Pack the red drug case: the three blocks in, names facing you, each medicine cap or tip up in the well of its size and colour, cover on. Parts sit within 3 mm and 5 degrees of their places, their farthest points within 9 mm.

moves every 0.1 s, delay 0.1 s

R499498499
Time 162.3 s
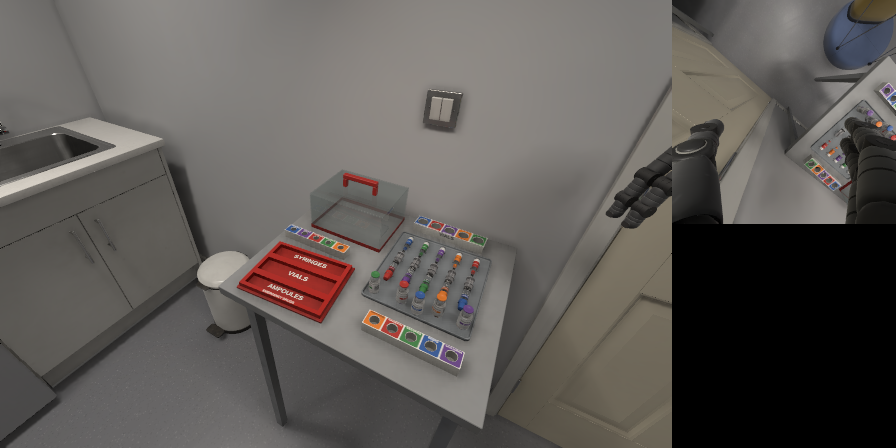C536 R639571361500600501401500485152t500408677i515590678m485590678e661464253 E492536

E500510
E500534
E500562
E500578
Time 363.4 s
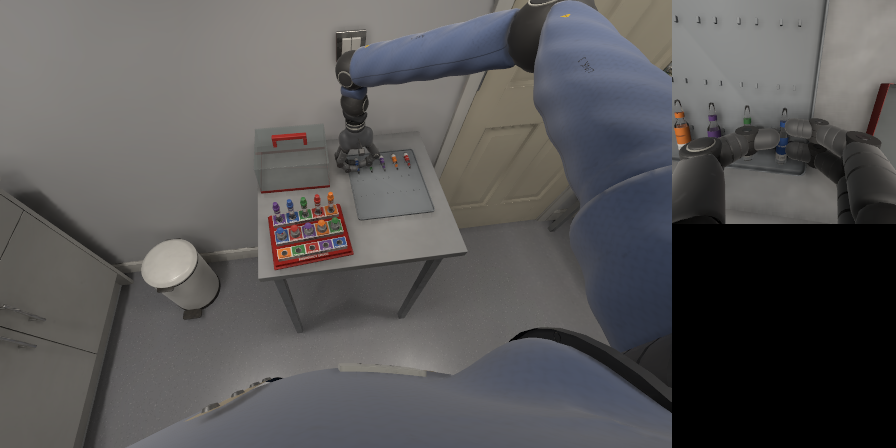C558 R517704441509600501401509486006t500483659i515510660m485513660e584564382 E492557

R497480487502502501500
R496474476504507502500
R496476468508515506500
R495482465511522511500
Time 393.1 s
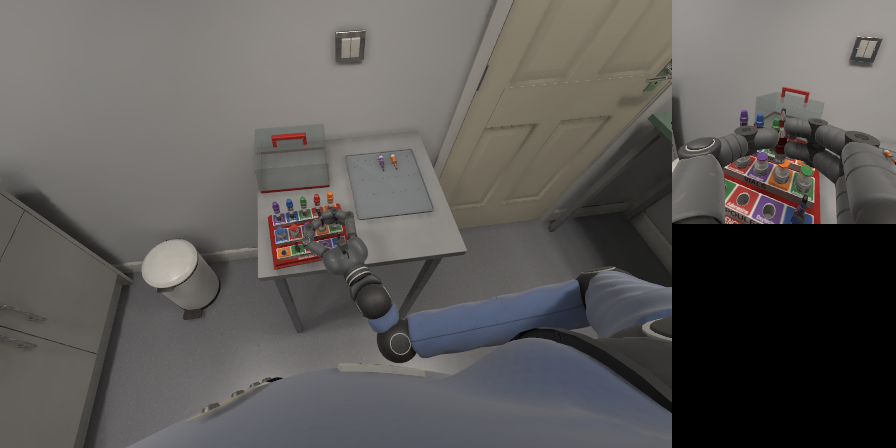C557 R487674365454505588588493547005t500482659i515509660m485512661e632653303 E492557

R491526490e495519465
R498519497e503509473
R500510499e503504484
R500506499
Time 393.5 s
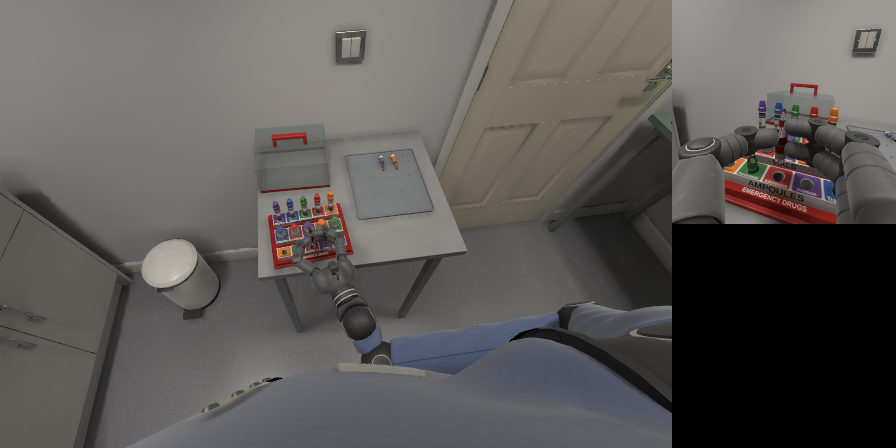C557 R482683359454500589589499546005t500482659i515509660m485512661e627663290 E492557

R499505499
R499504499
R499502499
R499501498
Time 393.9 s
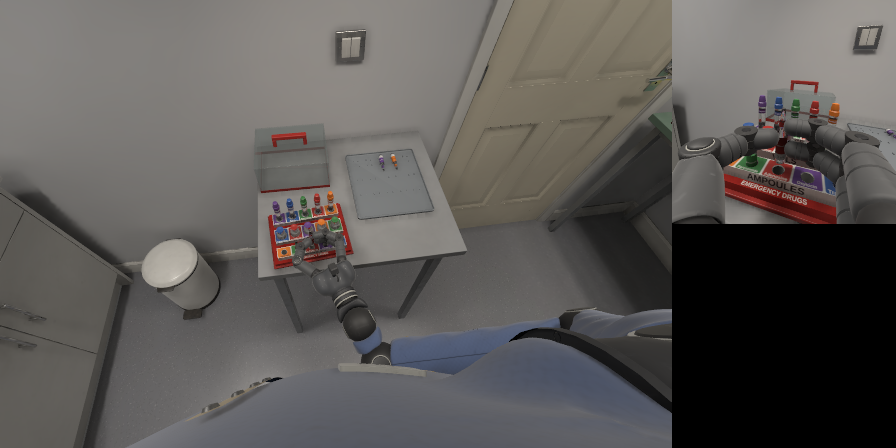C557 R482686359454500589589498546005t500482659i515509660m485512661e626664288 E492557

hold
R499500499
hold
hold
hold
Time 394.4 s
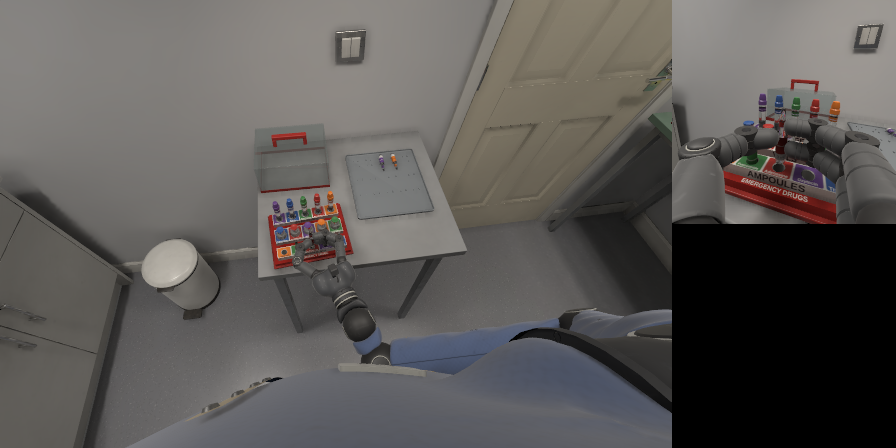C557 R482686359454500589589498546005t500482659i515509660m485512661e626664288 E492557

R499500499499500500500
R499502499497499500500
R499504499497499499500
R499504500
R499504499
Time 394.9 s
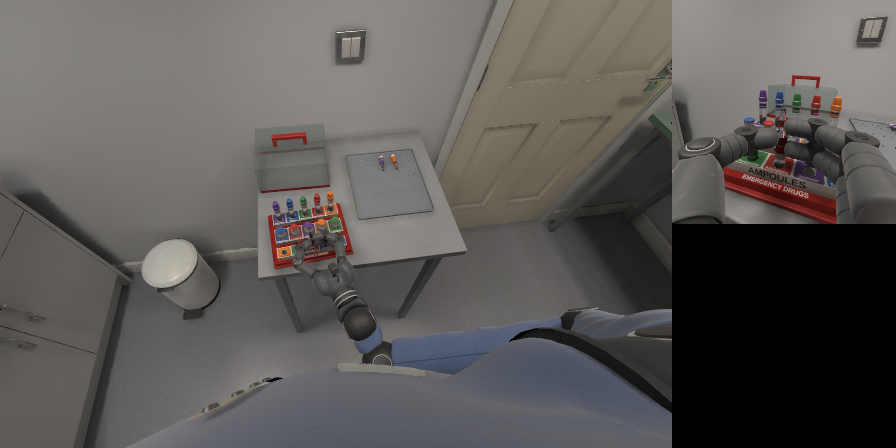C557 R482688359453503588589499547005t500482659i515509660m485512661e627663288 E492557

R499504499
R499504499
R499504499
R499505499
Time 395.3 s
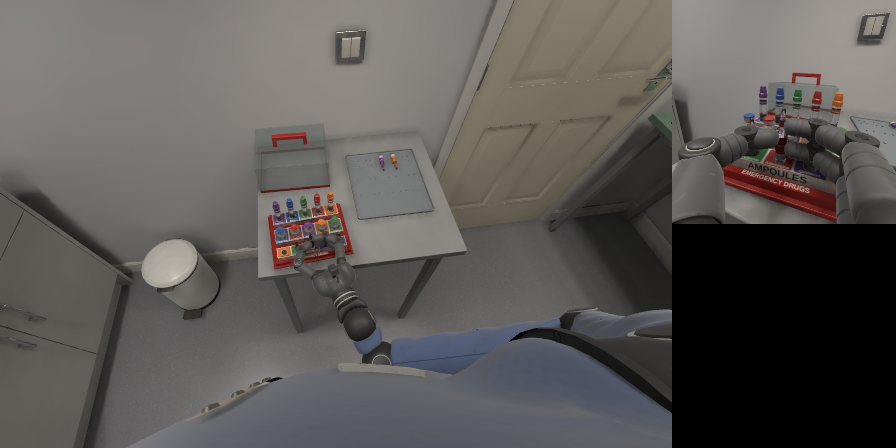C557 R482690359453504588588499547005t500482659i515509660m485512661e627664288 E492557

R499505499
R499503499
hold
hold
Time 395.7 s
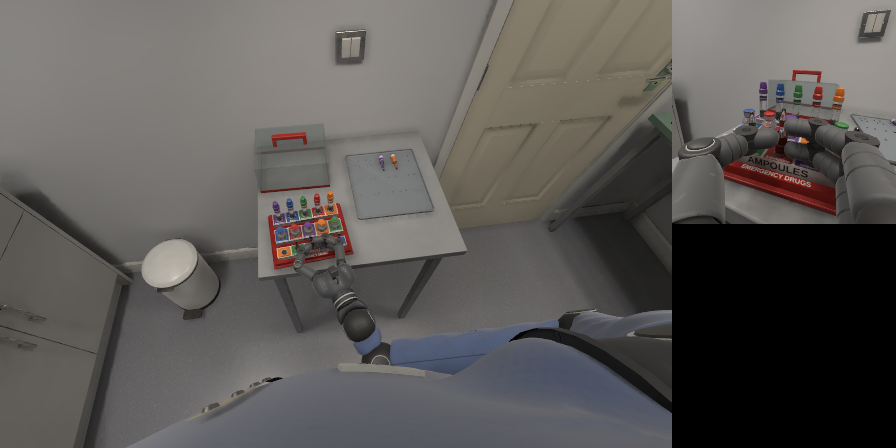C557 R482692359453504588588499547005t500482659i515509660m485512661e626664287 E492557

hold
R500500499t500502499i500499499m500498499
Rt500499500i500499500m500499500
R499500499t500498500i500502500m500502500
Rt500497500i500503500m500503500
R499499499t500496500i500505500m500505500
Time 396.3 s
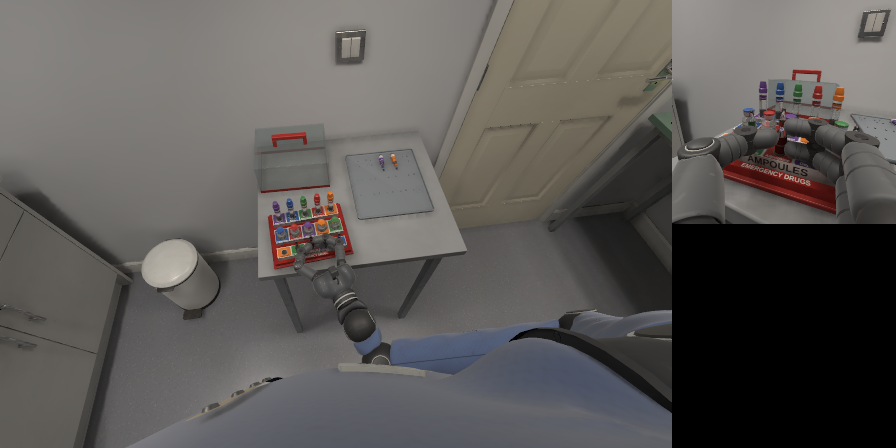C557 R482693359453504588588499547006t500482659i515509660m485512661e626664287 E492557

R500498498t500494500i500510500m500509500
R502497495t500498499m500509499
R505495489m500505499e507496498
R514491476m500501500e517492492
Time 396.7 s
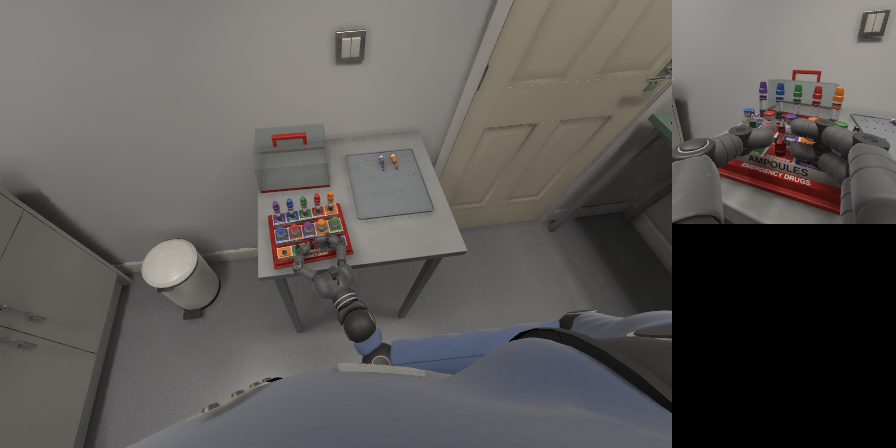C557 R483692359453504588588499547020t500476659i515518660m485520661e627664287 E492557

R524488468502497498500t500501500m500499500e530483489
R532489482506492493500e546466501
R536491502509487489500e556448517
R536494517511483485500e558435528
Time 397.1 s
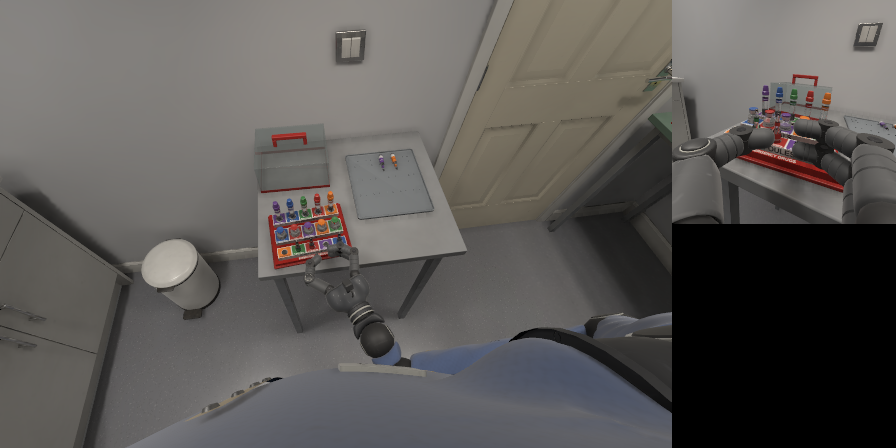C557 R490689350451504587587496549021t500477658i515520660m485521660e639657285 E492557

R531496524514480481500
R527497528517477479500e551430520
R524497529517476477500e546437503
R523498528517476477500e538442502
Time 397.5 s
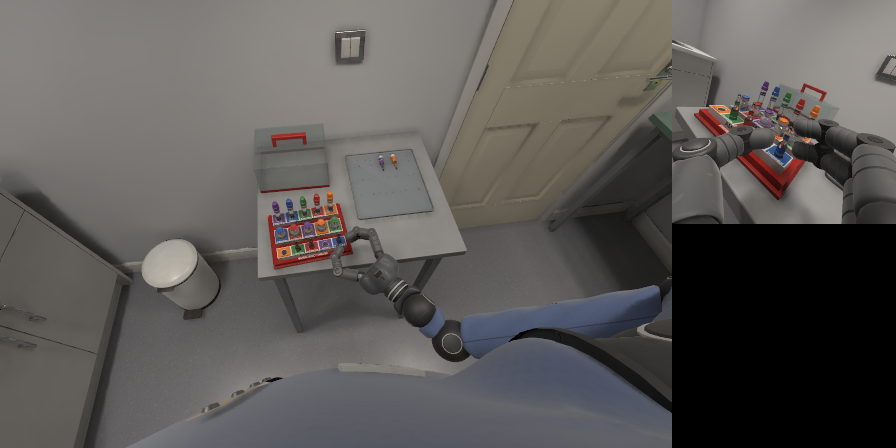C557 R503687357432503573568467565020t500478658i515520660m485521660e659630295 E492557

R522498529516476477500e528444513
R521499531515477477500e520447521
R519499532515478477500e514452523
R518499532515479477500
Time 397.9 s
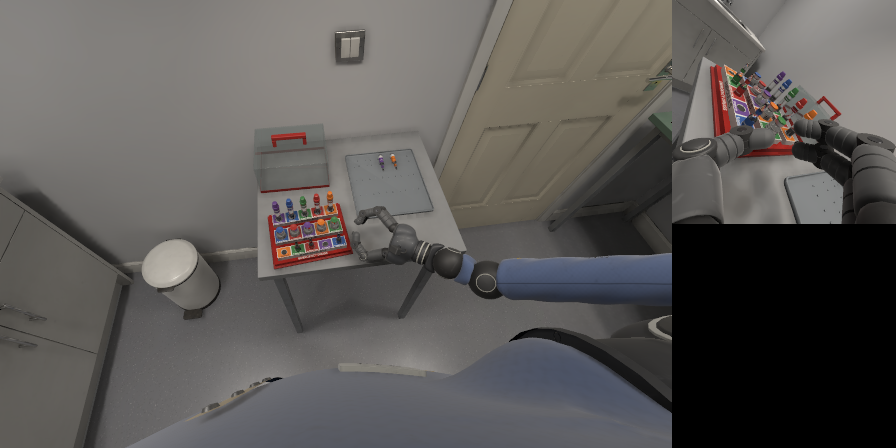C557 R513687370413516546524431568020t500478658i515520660m485521660e671609299 E492557

R518499531514480477500
R518498531513480477500
R517498531513480476500
R516498531512481476500
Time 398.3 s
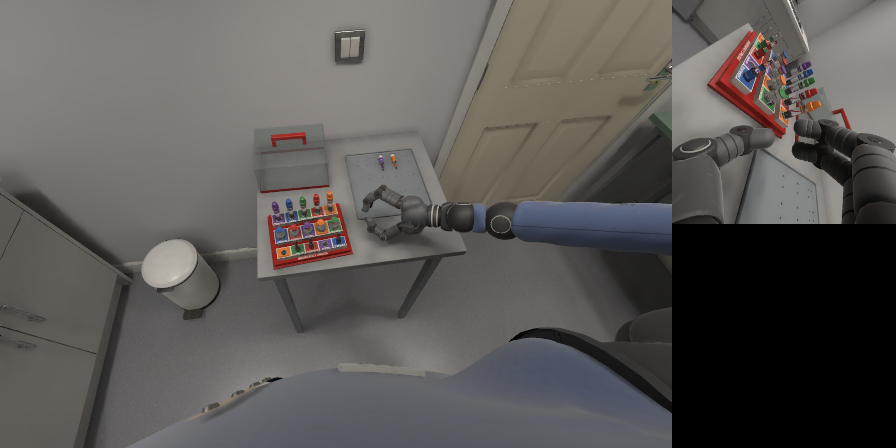C557 R521688383411537526481417553020t500478658i515520660m485521660e673594308 E492557

R515498532511482476500e488476534
R515498534510482475500e483477539
R514499535509482474500e478479543
R514499535508483474500e474481544
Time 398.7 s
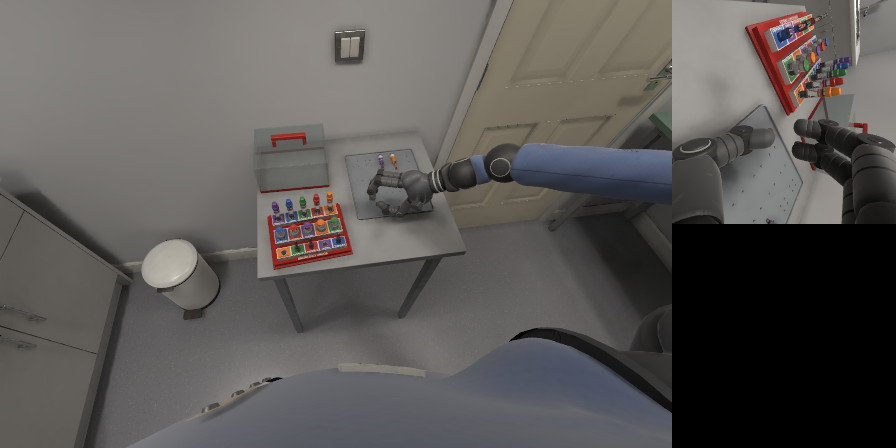C557 R528688396422562512443423528020t500478658i515520660m485521660e669584321 E492557

R513499534507484474500e469480547
R513499535506485474500
R512501535504487474500
R511501535503488474500
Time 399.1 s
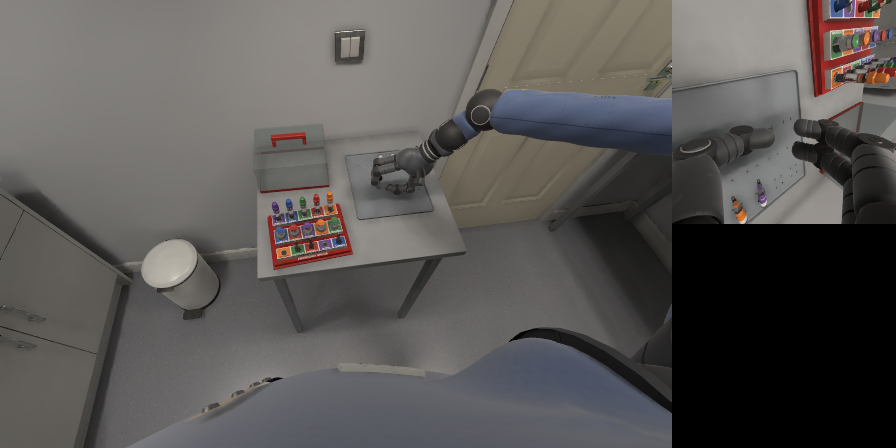C557 R535689410447584504416446504020t500478658i515520660m485521660e657576339 E492557

R511501536502490474500
R512502539501492475500e443483549
R513503544500494479500e442486545
R514505549499496483500e443492539
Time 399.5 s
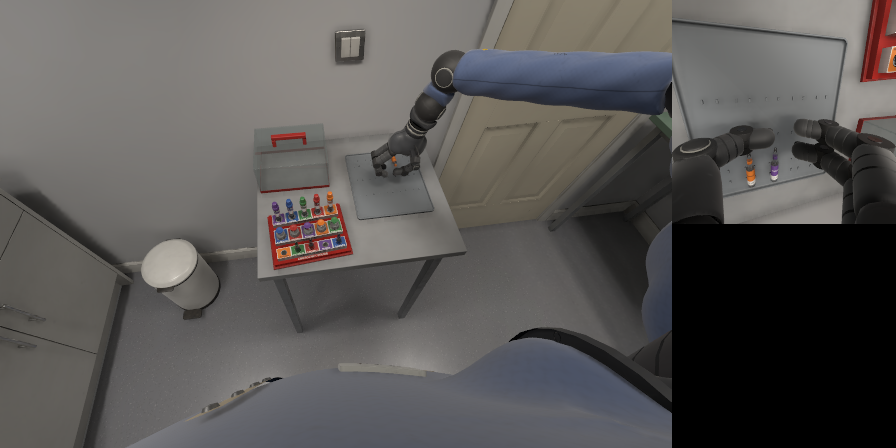C558 R542692425478597501403478490020t500478658i515520660m485521660e638570357 E492557

R515508547499497489500e452498530
R512512537500499494500
R507512524
R502509510
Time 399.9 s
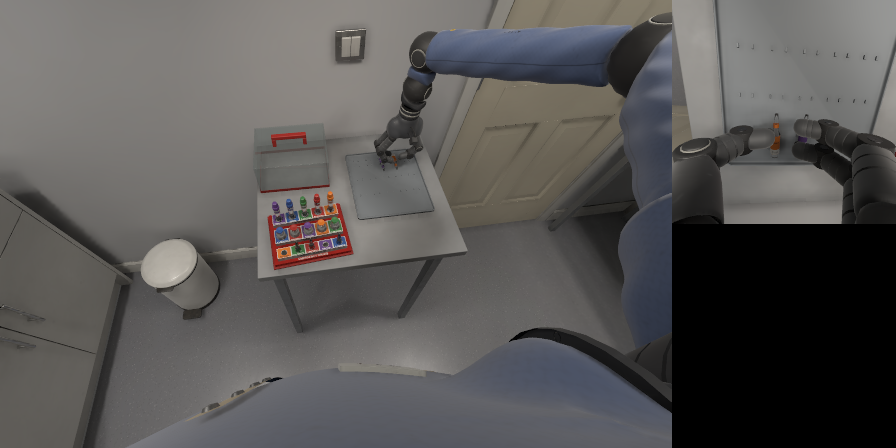C558 R548694442493600498401493485020t500478658i515520660m485521660e621567369 E492557

R499505502
R499502499
R499501499
hold
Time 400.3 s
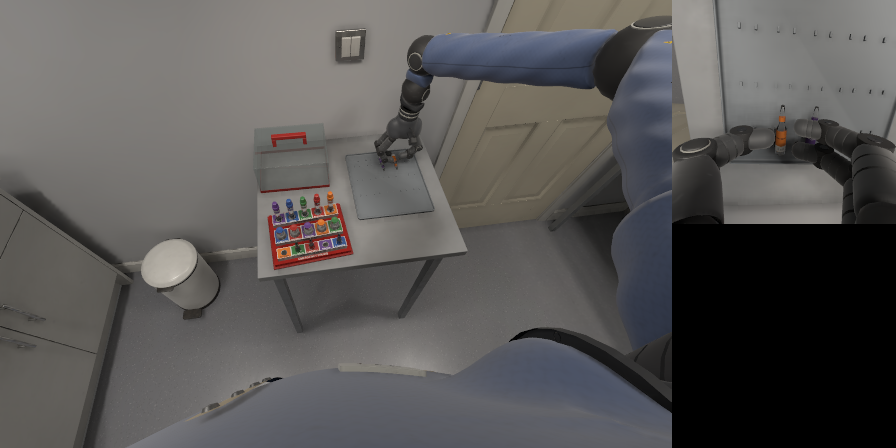C558 R549699446494600499401494486020t500478658i515520660m485521660e618569370 E492557

hold
R499498499
hold
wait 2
R499500499
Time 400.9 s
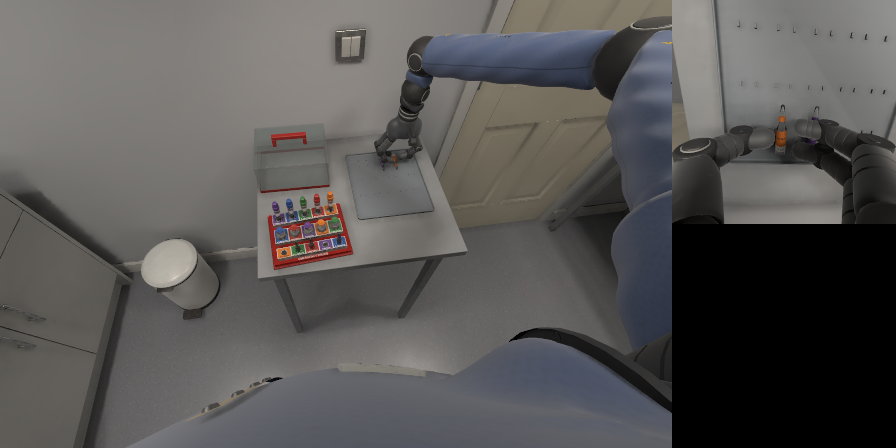C558 R549699446494600499401494486020t500478658i515520660m485521660e618569370 E492557

R499502499
R499503498500499499500
R500504498
R499504499
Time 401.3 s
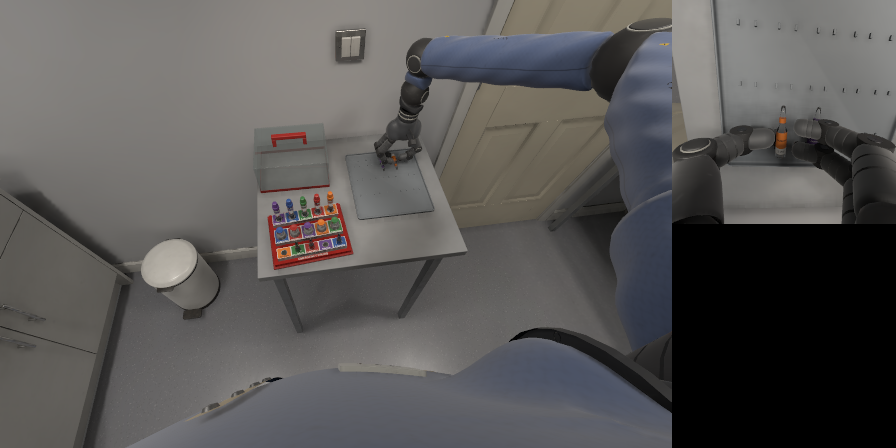C558 R549700446495600499401495485020t500478658i515520660m485521660e617570370 E492557

R499504499
R499504499
R499504498
R499502498
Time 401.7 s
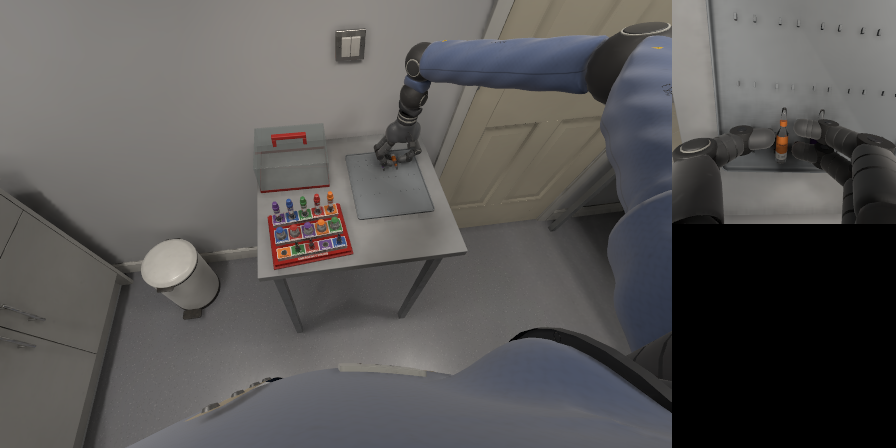C558 R550703446495600499401495485020t500478658i515520660m485521660e616571370 E492557

hold
hold
Rt500503500i500497500m500498500
Rt500505500i500495500m500496500
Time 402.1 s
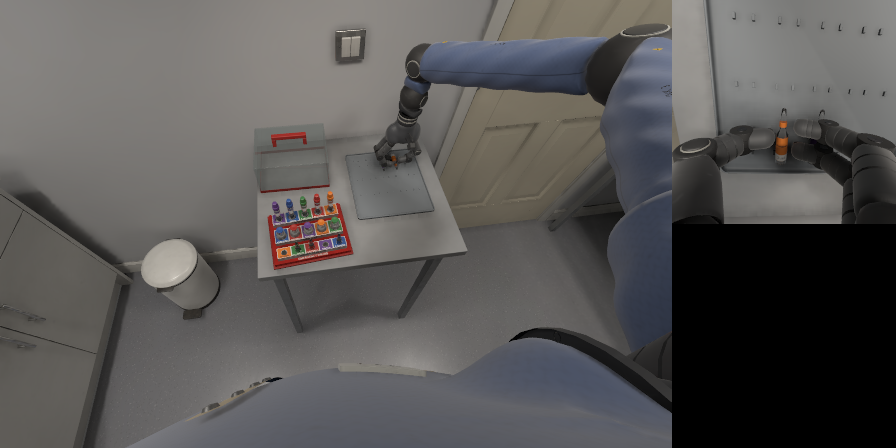C558 R549703446495600499401495485020t500478658i515520660m485520659e616572370 E492557

hold
Rt500504500i500495500m500496501
Rt500500501i500495500m500496501
Rt500498500i500495500
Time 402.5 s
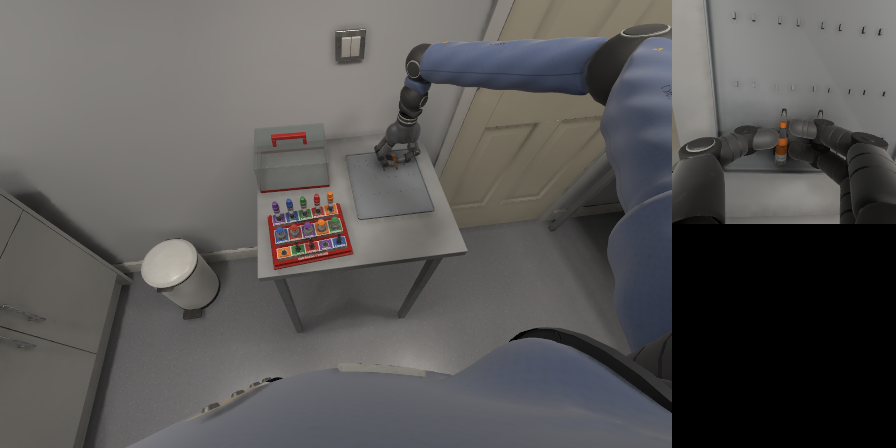C558 R549703446495600499401495485010t500482659i515515660m485516660e616572370 E492557

R499498499500500500500i500495500m500495500
Ri500495500m500495500
Ri500496500m500495500
Rt500501500i500501500m500499500
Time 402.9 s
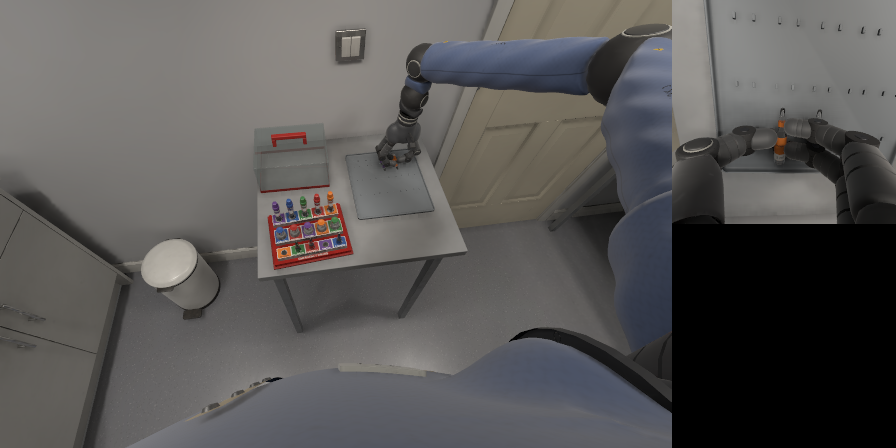C558 R549703446494600499401494485006t500480659i515509660m485511660e617572370 E492557

Rt500503499i500500499
Rm500500499
Rt500504498i500498499m500498498
Rt500503499
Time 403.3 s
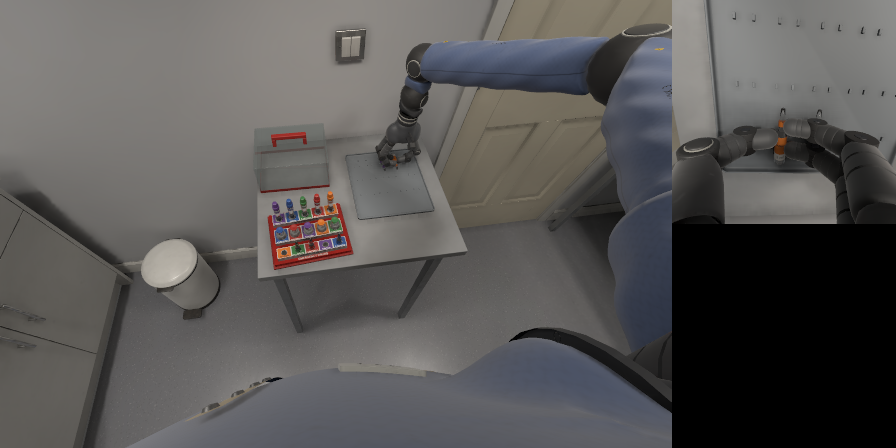C558 R549703446494600499401494485006t500481658i515508659m485511660e617572370 E492557

Rt500504499m500497499
hold
hold
hold
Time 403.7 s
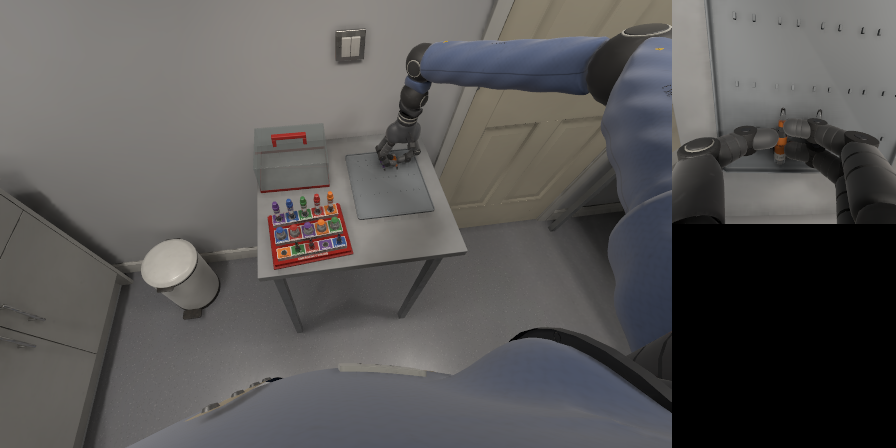C558 R549703446494600499401494485005t500482659i515509659m485511660e617572370 E492557

R499495499
R498488497
R493473492
R486461485500500502500
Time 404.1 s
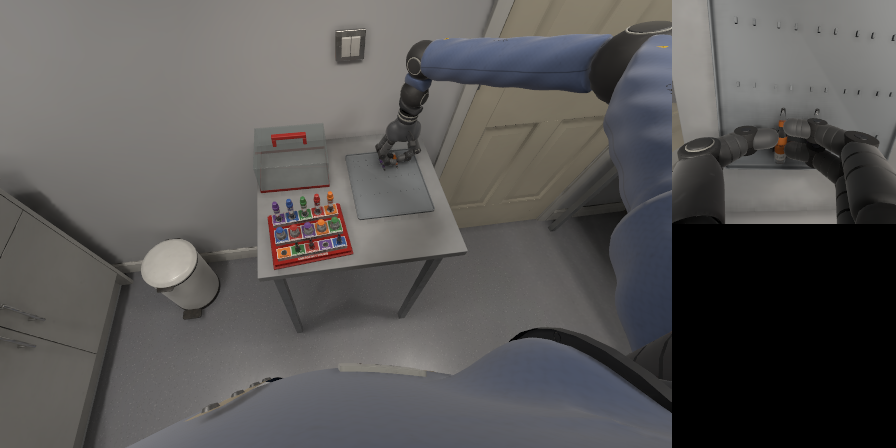C558 R549700445494600499401494485005t500482659i515509660m485511660e617571369 E492557

R479458476500499507500
R474464469499499514500
R475472469497500519500e535502478
R477478472496500523500
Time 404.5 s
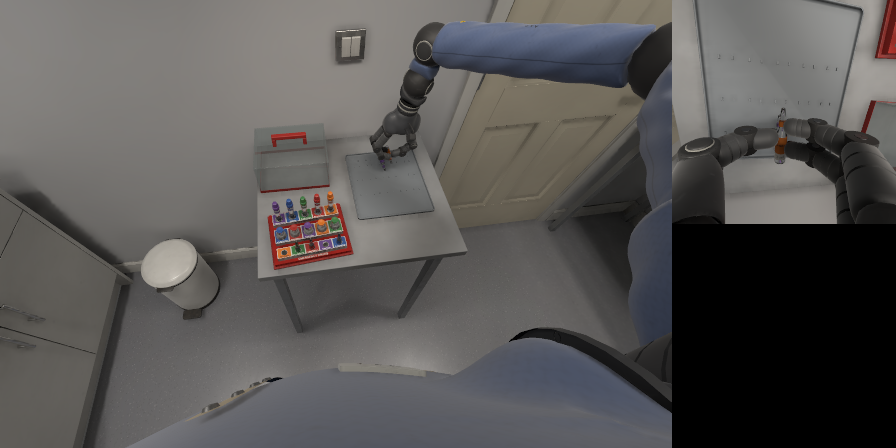C558 R541686437485599500402485484005t500482659i515509660m485511660e628566365 E492557

R479482476495501525500
R480486477494503527500
R480487477493504528500
R480488476492506528500
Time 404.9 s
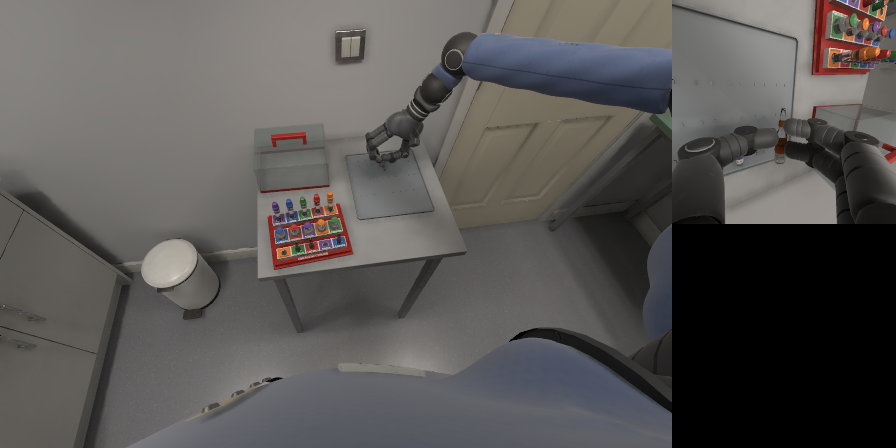C558 R530678426449586494415448489005t500482659i515509660m485511660e642571354 E492557

R480489475491507528500
R480490475490508528500e523530468
R481492477490509526500e520527469
R481493478490510525500e516530470
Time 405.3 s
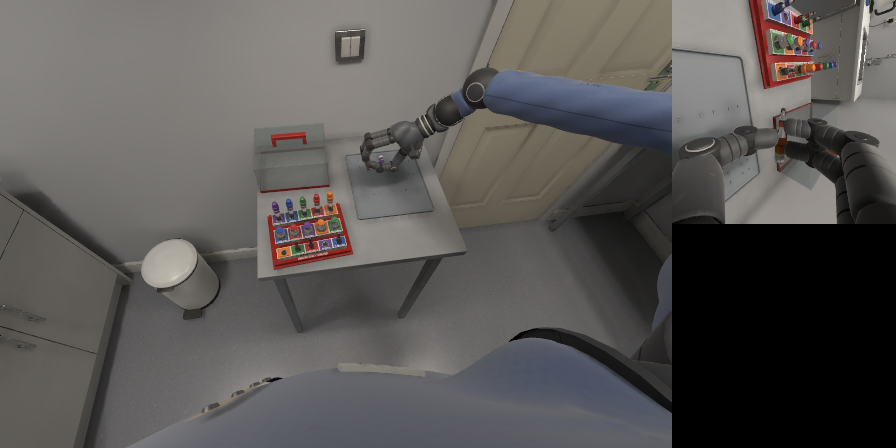C558 R522673417423563491437423504005t500482659i515509660m485511660e653582341 E492557

R483495479489511523500e514529471
R483495479489511521500e511527474
R484495479490511521500e508530474
R483496479490511520500
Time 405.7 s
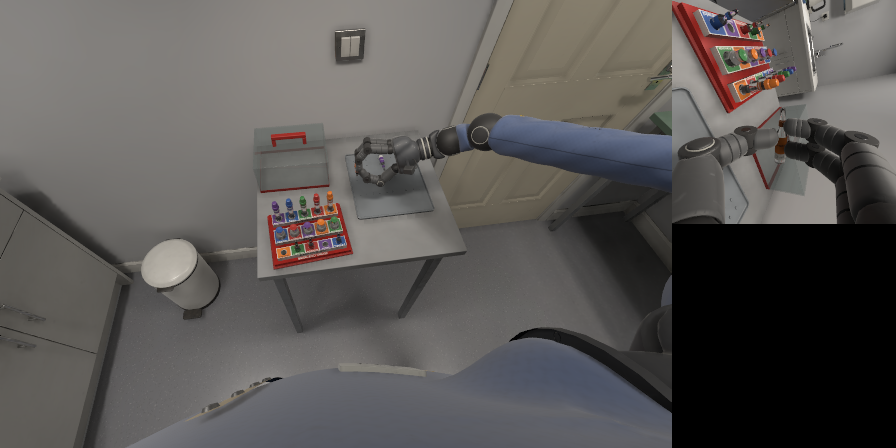C557 R513670408405531497469409526005t500482659i515509660m485511660e659592330 E492557

R483498480490512519500
R483497480489513519500
R483497479489513519500
R483497479489514518500
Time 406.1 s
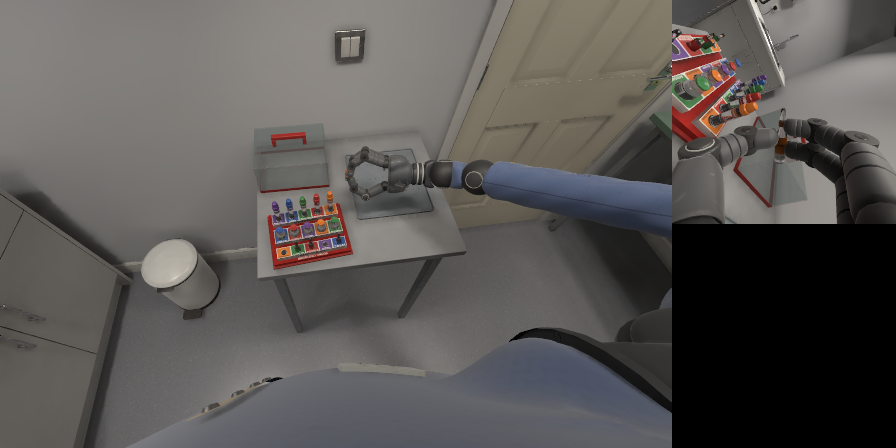C557 R506668400401506510499410544005t500482659i515509660m485511660e661606319 E492557

R482498479488515518500
R481498479487516518500
R480498478487517518500
R480498477487518518500e482548464
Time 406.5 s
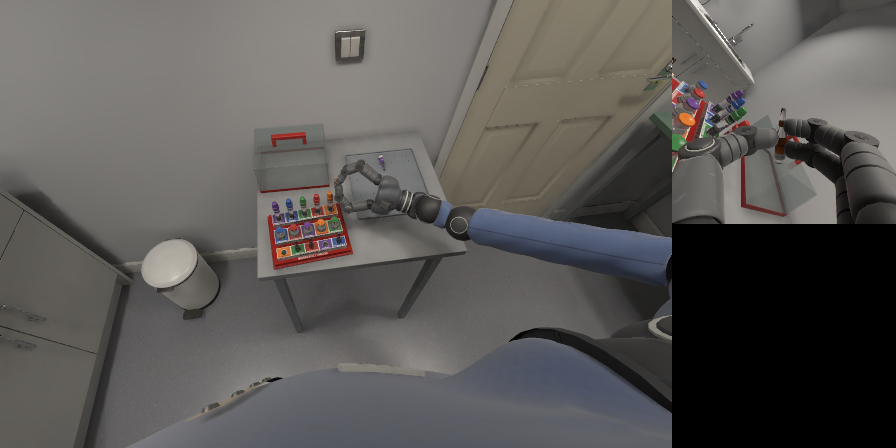C557 R498666393406486531530423556005t500482659i515509660m485511660e659623306 E492557

R478498475486520519500e476551462
R476499474485522519500e468557457
R475499473484523518500
R476500473484524517500
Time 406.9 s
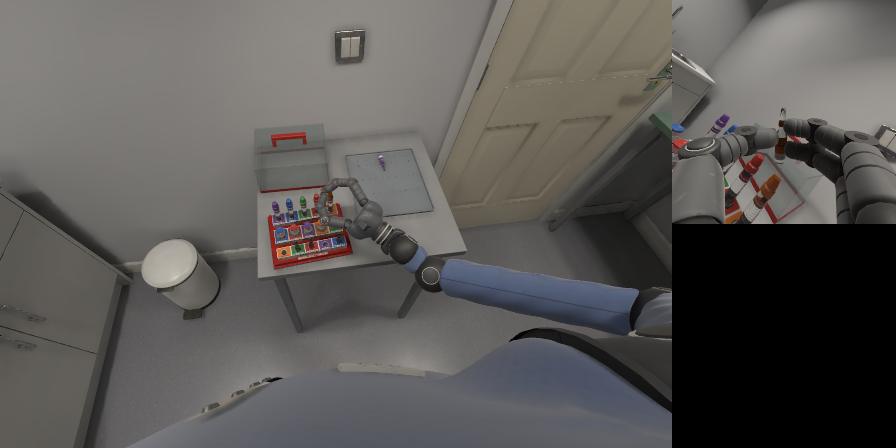C557 R490665384424474560563447556005t500482659i515509660m485511660e650644291 E492557

R478500476485523515500
R480501478487522513500
R481501480488521511500
R482502482489519510500e435541457
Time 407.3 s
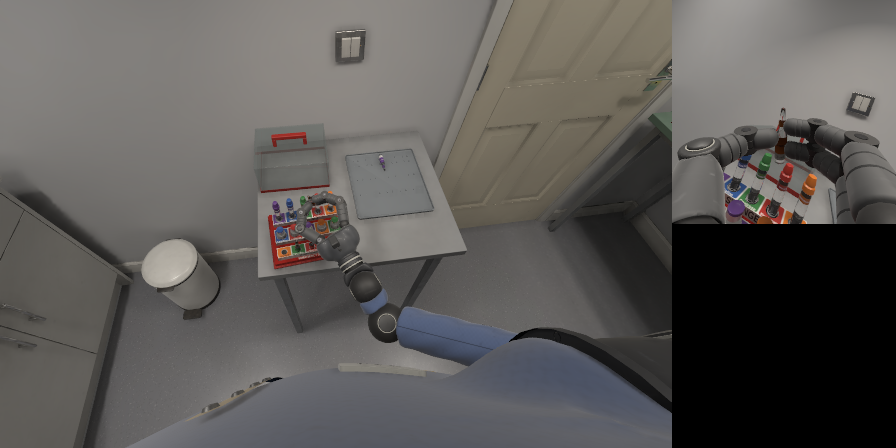C557 R482665375452476584587472541005t500482659i515509660m485511660e629667271 E492557

R482502482489519509500e432536459
R482503482489519508500
R481504480489518507500
R479506479490517506500
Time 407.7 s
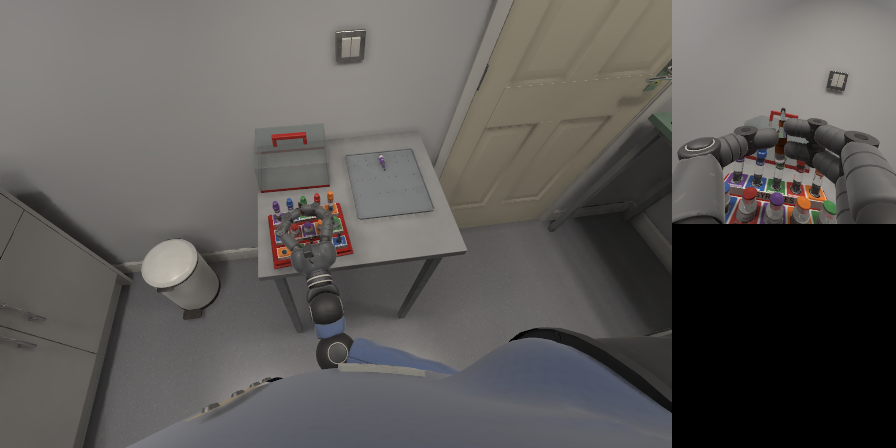C557 R476667368478486597597489521005t500482659i515509660m485511660e601683253 E492557

R478508478491517506500
R474517475492516505500e422509461
R471528471493514503500
R478533478495509502500e451499464
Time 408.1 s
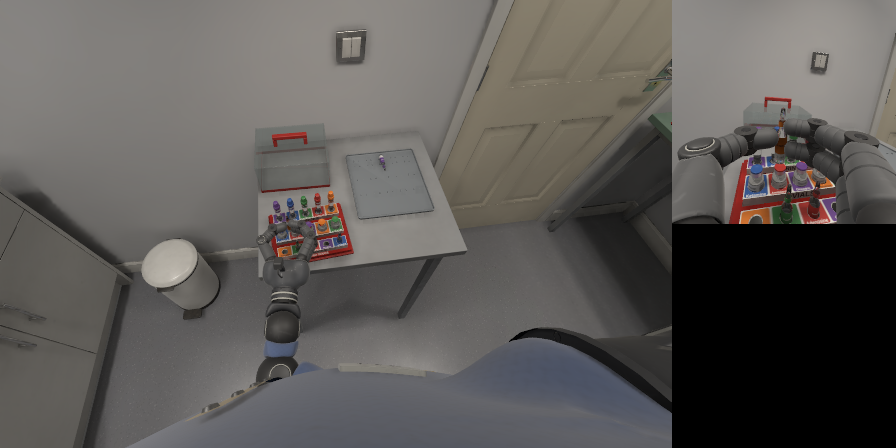C557 R469671361498496600600497502005t500482659i515509660m485511660e570689236 E492557

R490531489e479498477
R498522497
R500512499
R500506499
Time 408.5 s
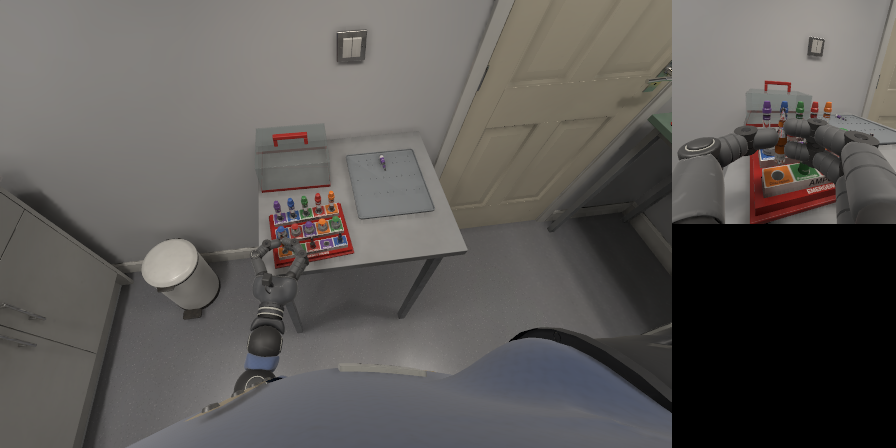C557 R464684355506500600600499494005t500482659i515509660m485511660e558689227 E492557

R499505499
R498504499
R499503499
R500502499
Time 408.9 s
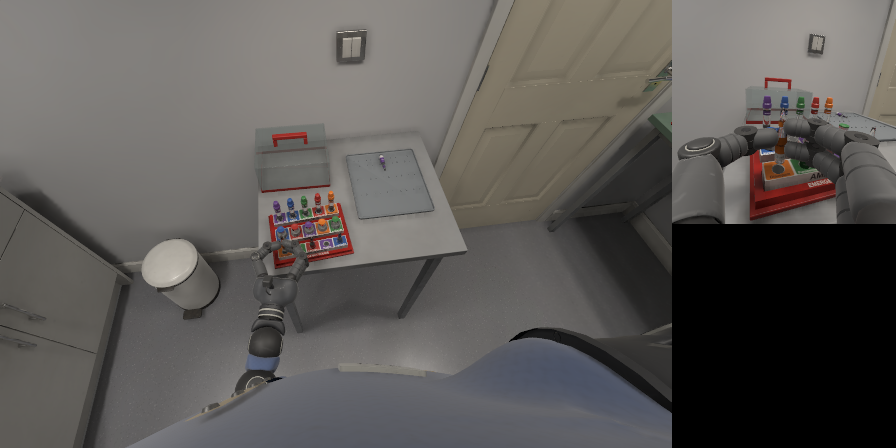C557 R464687355506500600600499494005t500482659i515509660m485511660e557689226 E492557

hold
hold
hold
R498500499
R498501499499499500500e500499493
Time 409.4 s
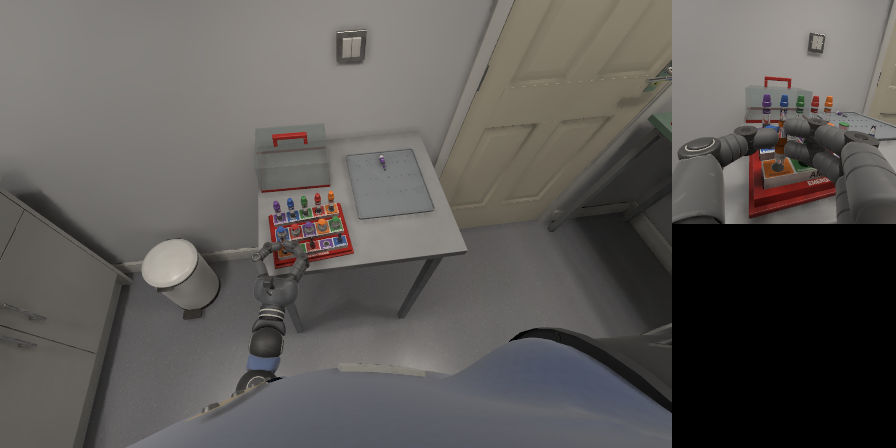C557 R464687355506500600600499494005t500482659i515509660m485511660e558689226 E492557

R499502499e500498490
R499503498e501499493
R499504498
R499505499
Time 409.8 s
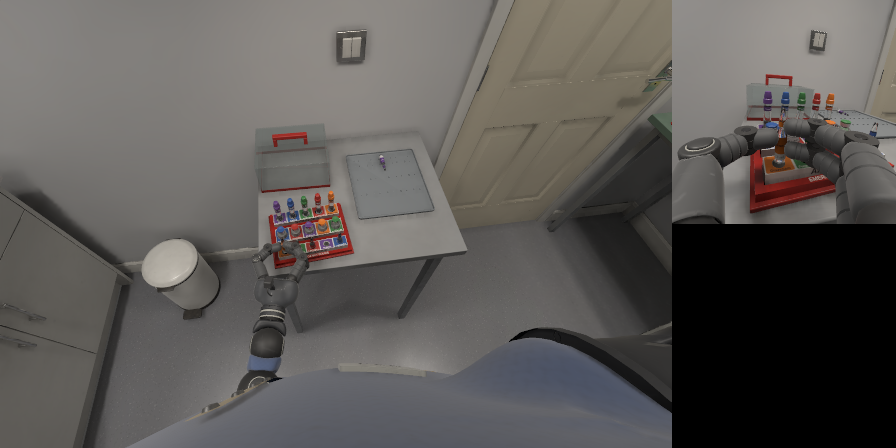C557 R464689355505501600600499495005t500482659i515509660m485511660e557688224 E492557

R499505500
R499505500
R499505499t500504497m500497499
R500505499
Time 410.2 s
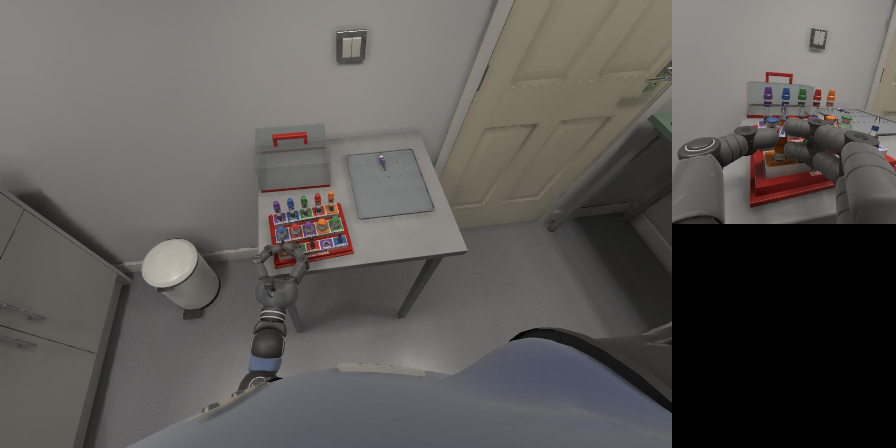C557 R464691355505501600600499495005t500482659i515509660m485511660e557688223 E492557

R500504499
hold
hold
hold
Rt500502499i500499500m500499500
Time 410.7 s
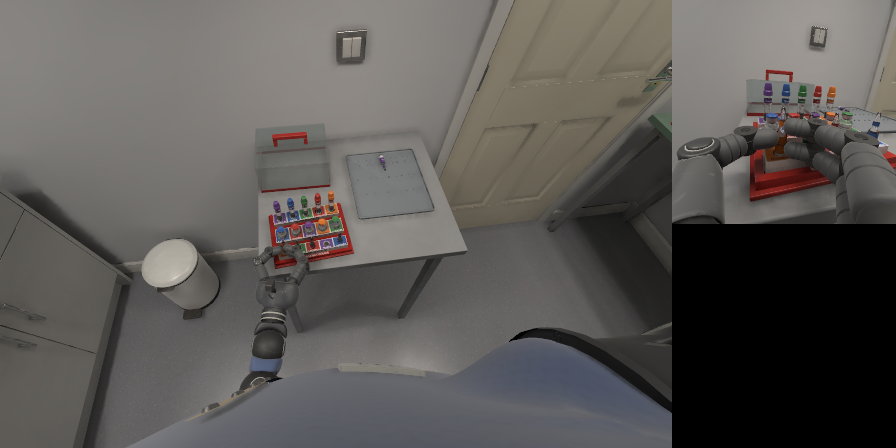C557 R464693355505501600600499495005t500482659i515509660m485511661e557688223 E492557

R499500499t500501500i500499500m500499500
Rt500499500i500501500m500501500
Rt500497500i500503500m500503500
Rt500495500i500505500m500505500
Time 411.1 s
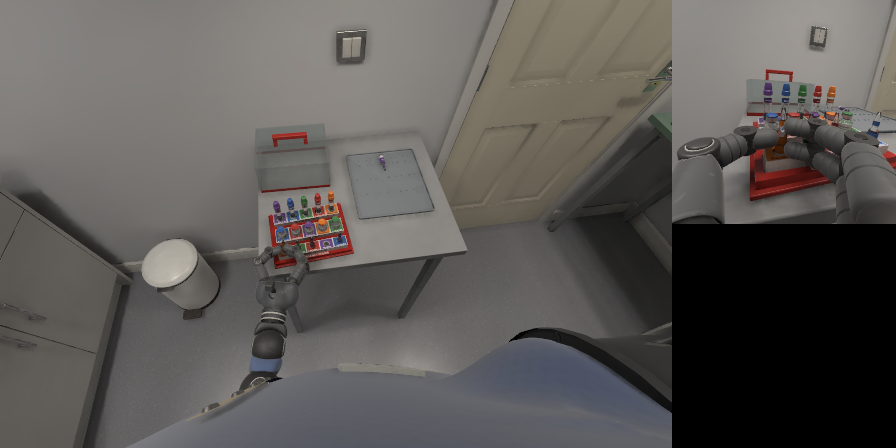C557 R464693355505501600600499495006t500481659i515509660m485511661e557688223 E492557

Rt500493500i500511500m500510500
R499498495t500498500m500510500e505501504
R500494491500499500500m500508499e509501506
R506482488e515500501
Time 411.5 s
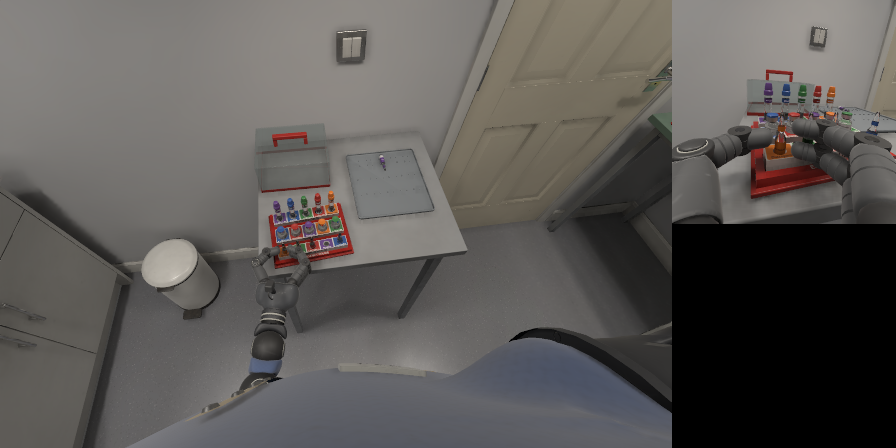C557 R464692354505501600600499495021t500476659i515519660m485521660e558688224 E492557

R513469489501497499500t500501500m500499500e520497486
R519462503506490497500e540494483
R525462519511483494500e563491491
R526468526514478492500t500501500e579489504
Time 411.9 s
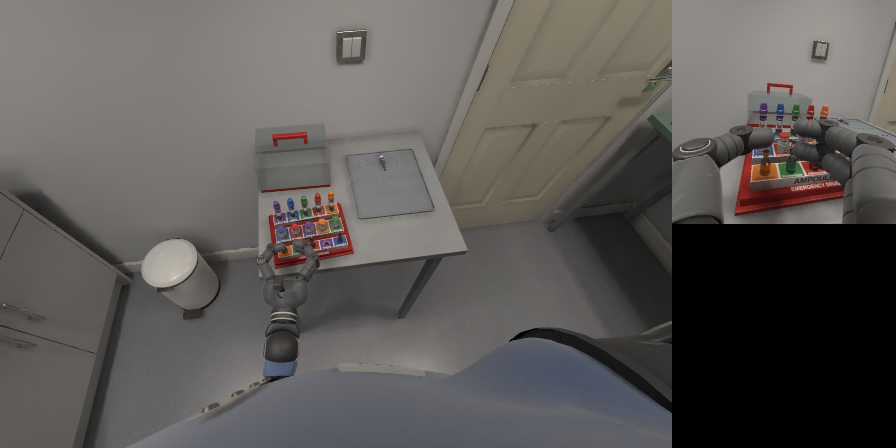C557 R470680354495497600600496505021t500477659i515521660m485522660e568687220 E492557

R522476524515475491500m500499500e584485514
R518482521514476490500e578483520
R516486518514478490500e568481524
R514489517513479490500e566480534
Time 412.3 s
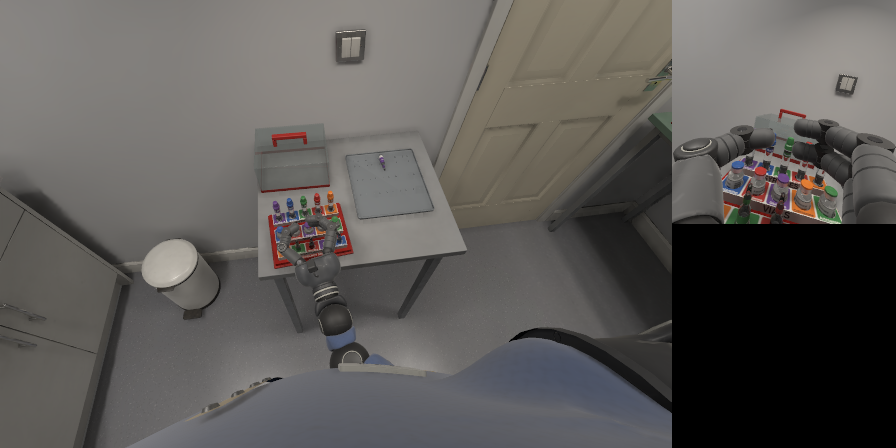C557 R477670363463482591592480534020t500478659i515521660m485521660e597682224 E492557

R514490518513479489500e569475550
R515490520514479488500
R517491521514479487500
R518492523514478485500
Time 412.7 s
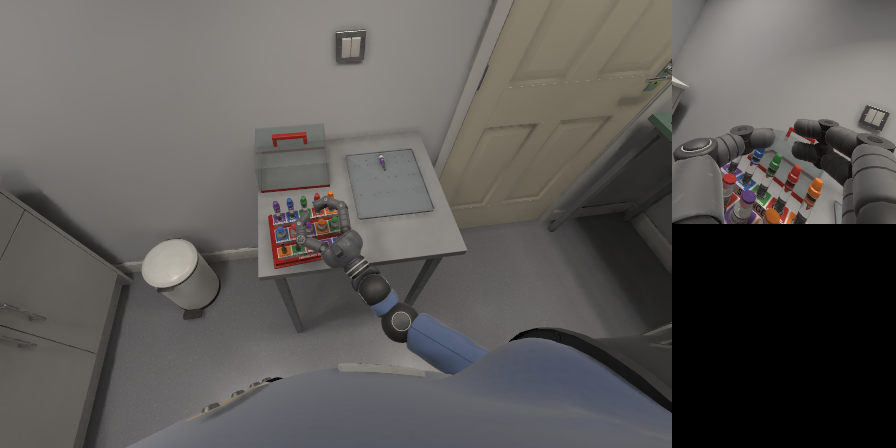C557 R482666370439474575577461550020t500478659i515521660m485520660e624672243 E492557

R519491524515478484500
R519492525515479483500
R518494524514480483500
R517494523514481483500
